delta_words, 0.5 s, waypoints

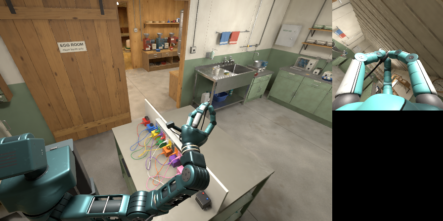R 155 296 467, 43 -60 68, 58 -40 -71, 10, tips 0 -14 152, 9 5 151, -13 7 152. Base. Camera 1943, 2 56 83, 100 -3 0

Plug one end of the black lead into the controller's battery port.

R right 7 down 92 away 19 tipaway 0 close 10t500504499i500500500m502496498 B500500501
